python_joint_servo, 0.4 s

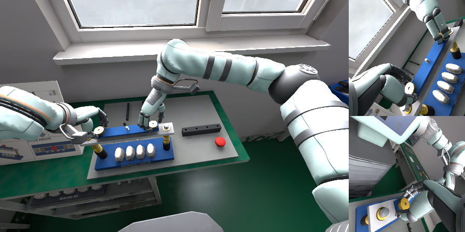R joints 91 43 -68 94 147 -87 -33, 422 -1 202, -1 0 -100, -58 82 0, 32, tips 12 17 105, 20 61 105, 5 61 105. L joints 82 79 -64 140 87 -84 93, 422 165 203, 0 0 -100, -96 29 0, 31, tips 12 -18 104, 20 -61 105, 5 -62 105. Torso joints 228. Base. Head -9 41. Camera 151 -14 549, 64 -12 -76, -16 -99 2
right.servo_j([1.582, 0.745, -1.180, 1.649, 2.565, -1.513, -0.579])
right.gripper.move(0.032)
right.move_thumb(0.012, 0.017, 0.105)
right.move_index(0.020, 0.061, 0.105)
right.move_middle(0.005, 0.061, 0.105)
left.servo_j([1.424, 1.383, -1.122, 2.439, 1.510, -1.460, 1.632])
left.gripper.move(0.031)
left.move_thumb(0.012, -0.018, 0.104)
left.move_index(0.020, -0.061, 0.105)
left.move_middle(0.005, -0.062, 0.105)
torso.move(0.228)
base.move(0.000, 0.000, 0.000)
head.move(-0.161, 0.715)

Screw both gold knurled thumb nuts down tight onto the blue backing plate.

right.servo_j([1.598, 0.672, -1.175, 1.547, 2.692, -1.705, -0.725])
right.move_middle(0.005, 0.062, 0.105)
left.servo_j([1.426, 1.381, -1.122, 2.441, 1.513, -1.468, 1.646])
left.move_middle(0.005, -0.061, 0.105)
